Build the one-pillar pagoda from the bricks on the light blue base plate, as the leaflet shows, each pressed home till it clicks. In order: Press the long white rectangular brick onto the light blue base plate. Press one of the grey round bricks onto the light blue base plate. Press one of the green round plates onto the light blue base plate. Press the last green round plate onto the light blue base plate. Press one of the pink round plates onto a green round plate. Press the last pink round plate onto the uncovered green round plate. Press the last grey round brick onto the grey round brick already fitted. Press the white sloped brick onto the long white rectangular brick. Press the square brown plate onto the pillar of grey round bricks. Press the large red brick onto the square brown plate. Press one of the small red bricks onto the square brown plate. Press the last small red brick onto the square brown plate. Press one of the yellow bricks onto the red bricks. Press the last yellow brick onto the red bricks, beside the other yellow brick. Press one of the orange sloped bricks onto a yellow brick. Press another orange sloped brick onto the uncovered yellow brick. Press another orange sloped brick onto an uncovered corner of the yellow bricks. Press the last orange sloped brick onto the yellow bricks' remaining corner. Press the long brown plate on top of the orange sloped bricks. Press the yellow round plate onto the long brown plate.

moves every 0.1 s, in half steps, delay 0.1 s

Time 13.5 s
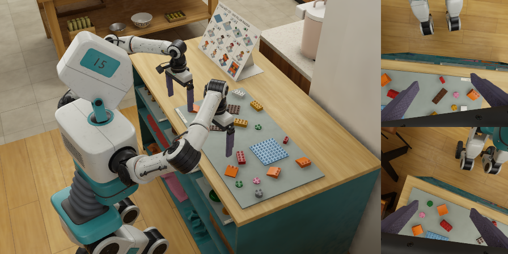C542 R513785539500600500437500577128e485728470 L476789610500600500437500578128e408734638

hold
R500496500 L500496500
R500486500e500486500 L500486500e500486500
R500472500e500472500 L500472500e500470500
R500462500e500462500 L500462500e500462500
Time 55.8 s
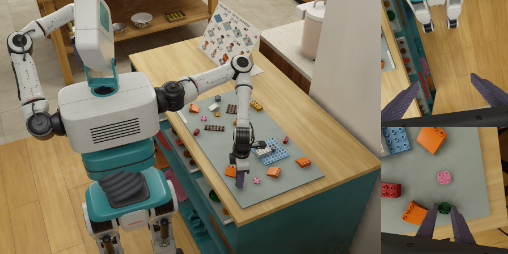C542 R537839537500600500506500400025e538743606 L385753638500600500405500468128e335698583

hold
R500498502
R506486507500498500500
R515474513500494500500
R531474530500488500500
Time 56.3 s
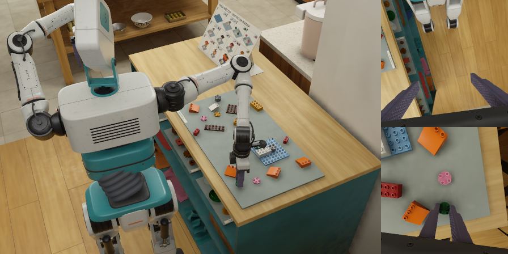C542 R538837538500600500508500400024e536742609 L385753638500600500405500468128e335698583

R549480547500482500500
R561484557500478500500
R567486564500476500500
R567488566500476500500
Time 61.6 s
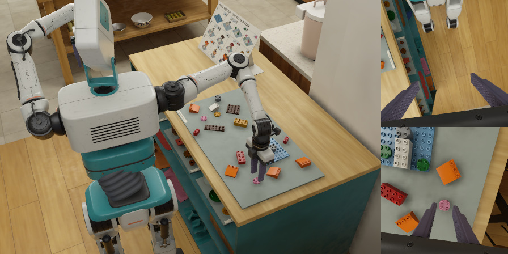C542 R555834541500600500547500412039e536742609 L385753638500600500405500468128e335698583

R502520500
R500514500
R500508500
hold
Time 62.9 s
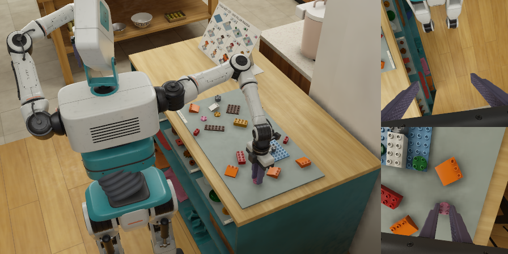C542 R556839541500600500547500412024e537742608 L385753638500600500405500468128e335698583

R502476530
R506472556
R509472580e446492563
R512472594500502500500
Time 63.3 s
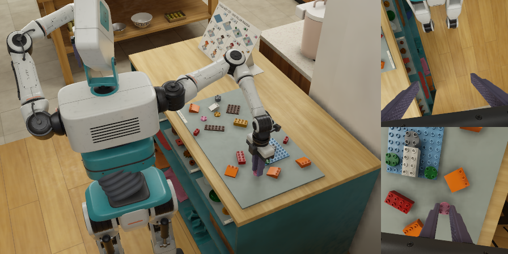C542 R557833553500600500547500412024e529740618 L385753638500600500405500468128e335698583

R513470599
R513470601
R513472601
R513482599
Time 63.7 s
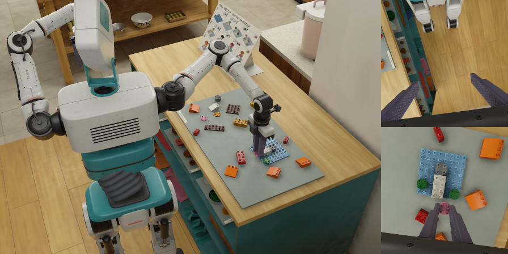C542 R560827576500600499546500411024e513737630 L385753638500600500405500468128e335698583

R511494592
R508520566502502500500
R506540538
R503540516
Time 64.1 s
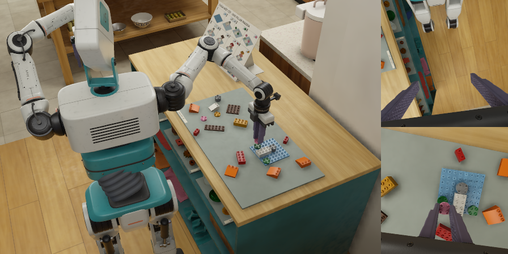C542 R561829590500600500545500411024e506736634 L385753638500600500405500468128e335698583

R501530504
R500516500
hold
hold
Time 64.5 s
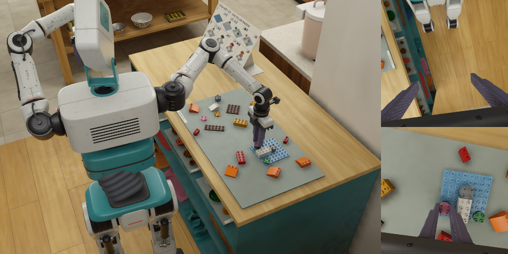C542 R562834591500600500545500411024e507738634 L385753638500600500405500468128e335698583

hold
R502502500
R502504500
R500506500
R500508500
R500512500
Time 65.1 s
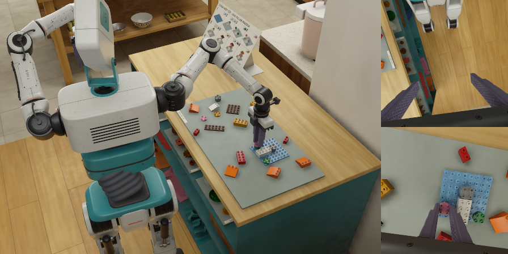C542 R562835591500600500545500411024e507738634 L385753638500600500405500468128e335698583

R500514500
R500518500
hold
hold
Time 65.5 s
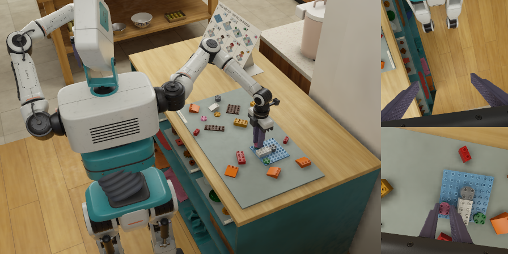C542 R562836591500600500545500411024e508738633 L385753638500600500405500468128e335698583

hold
R500508500
R500502500500500500511
R500500500
hold
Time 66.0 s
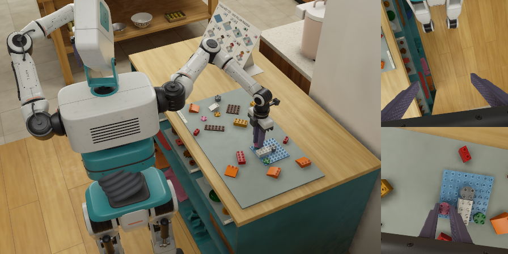C542 R562836591500600500545500411024e508738634 L385753638500600500405500468128e335698583

hold
hold
hold
R500496500
R497480503
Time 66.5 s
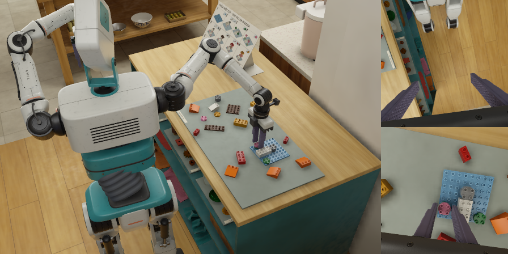C542 R562836591500600500545500411035e508738634 L385753638500600500405500468128e335698583

R486466511500504500504
R463466530498512500500
R441476549498518500500e424486526
R429490560500522500500e408490528
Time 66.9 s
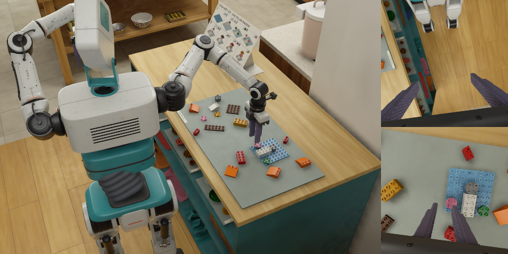C542 R556830596500600500539500408035e501735636 L385753638500600500405500468128e335698583

R422500566500526502500
R420504566500526502500
R420504566500526500500
R420504566500526500500
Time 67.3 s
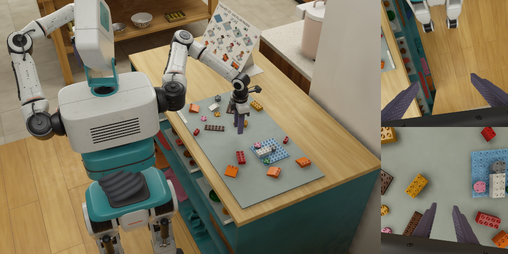C542 R539829611500600500521500402039e480732641 L385753638500600500405500468128e335698583

R420504566500526502500
R420504568500526502500
R420504566500526502500
R421502564500524502500
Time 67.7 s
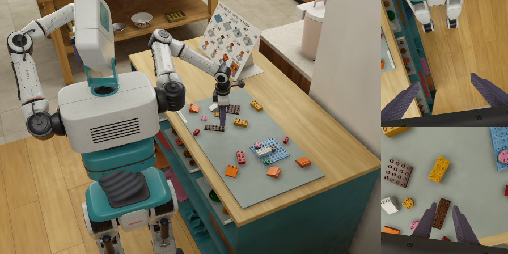C542 R519830627500600500498500400039e452729638 L385753638500600500405500468128e335698583

R427502562500524500500
R438504554500520500500
R449504541500516502500
R463502530500512502500
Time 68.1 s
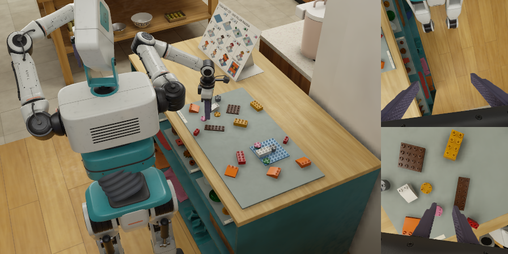C542 R506831638501600499484499401039e440729633 L385753638500600500405500468128e335698583

R478502521502508502500
R488502509
R497500503500500500500
R500500500
